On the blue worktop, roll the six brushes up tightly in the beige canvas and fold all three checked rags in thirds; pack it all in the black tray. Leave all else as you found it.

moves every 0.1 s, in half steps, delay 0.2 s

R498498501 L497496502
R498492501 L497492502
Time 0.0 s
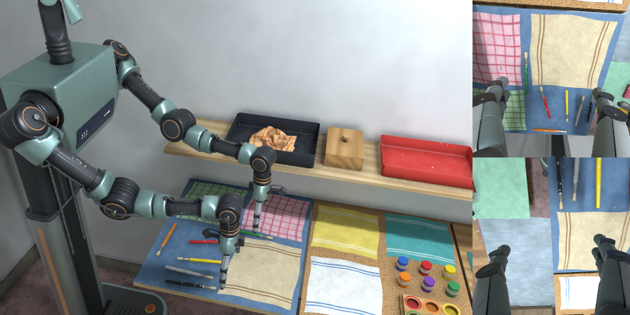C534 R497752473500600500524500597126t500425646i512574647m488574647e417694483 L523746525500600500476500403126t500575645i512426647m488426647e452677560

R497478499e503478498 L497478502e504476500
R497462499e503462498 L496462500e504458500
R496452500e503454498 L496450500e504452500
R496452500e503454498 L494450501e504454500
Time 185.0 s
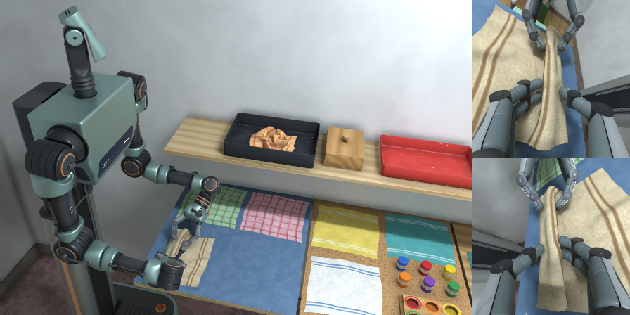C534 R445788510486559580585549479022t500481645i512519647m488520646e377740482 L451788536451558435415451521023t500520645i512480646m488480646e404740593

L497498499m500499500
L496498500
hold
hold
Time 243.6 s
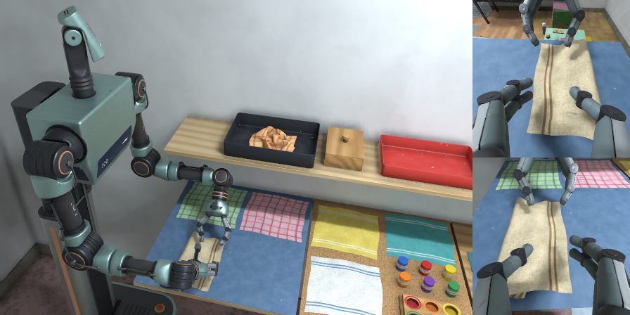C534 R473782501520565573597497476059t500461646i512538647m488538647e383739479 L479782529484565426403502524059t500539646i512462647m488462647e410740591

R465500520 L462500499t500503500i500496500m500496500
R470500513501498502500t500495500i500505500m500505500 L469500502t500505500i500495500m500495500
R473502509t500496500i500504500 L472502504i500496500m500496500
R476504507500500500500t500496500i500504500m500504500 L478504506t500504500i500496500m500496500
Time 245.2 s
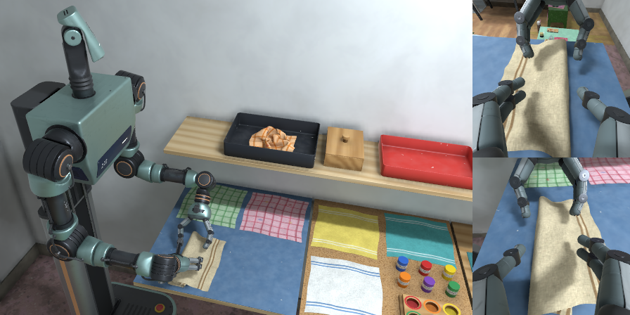C534 R458786508518566573597499476082t500450646i512549647m488549647e371739485 L464786529482566427403500524082t500550646i512451647m488451647e398739591

R497518499495500491500t500501500i500499500 L500518500502500492500
R498516501495500491500t500499500 L498516501499500491500t500499500
R498514501496500493500t500503500i500497500m500497500 L498514501499500491500t500499500
R498510501496500493500t500502500i500496500 L500508500500500493500t500498500i500502500m500502500
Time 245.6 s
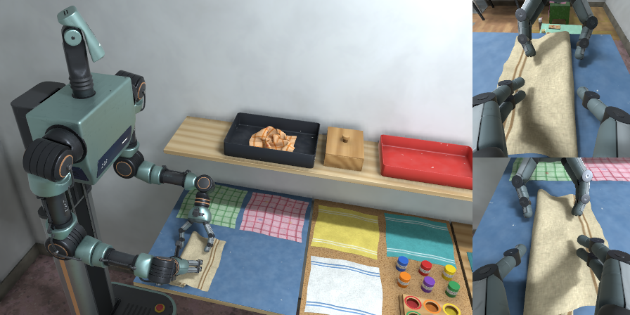C534 R458790508522567571597493477080t500451646i512548646m488548647e369739486 L465790529486567427403506524082t500550646i512451647m488451647e396739591

Ri500498500m500498500 L499502498500500496500t500497500
Rt500505500i500496500m500496500 L497500499500500496500i500503500m500503500
Rt500508500i500495500m500494500 L496500500t500496500i500504500m500504500
R500500500499500498500t500506500i500496500m500496500 Lt500498500i500502500m500502500
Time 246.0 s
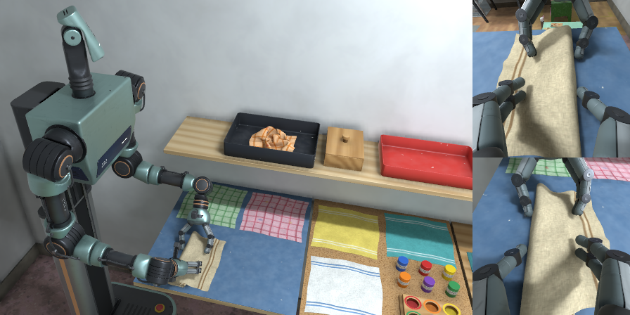C534 R458792508524568570597489477076t500453646i512545647m488546647e368739487 L465792529489568427403510524079t500549646i512452647m488452647e395739590

Rt500508499i500493500m500494500 L498500501500500496500t500494500i500504500m500504500
Rt500508499i500493500m500493500 L498498501m500504500
R500498500500500500500t500508499i500493499m500493499 L500498500t500491500i500506500m500506500
R502496499499500503500t500508499i500493499m500493499 L502496499499500498500t500492499i500507499m500507499
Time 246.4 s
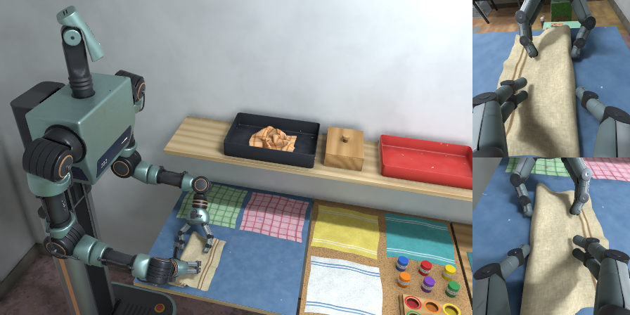C534 R458792508525568569597489477062t500460645i512539647m488540647e368739487 L464792529490568427404512524073t500546645i512456647m488456647e394739591

R502494499500500504500t500507499i500493499m500493499 Lt500492499i500507499m500507499
R503494501503500505500t500507500i500494500m500493500 L500494500t500492499i500507499m500507499
R503496501501500506500t500506500i500494500m500493500 L500494500t500493500i500507500m500507500
R502496499501500506500t500506500i500495500m500494500 L502494499502500503500t500493500i500507500m500507500
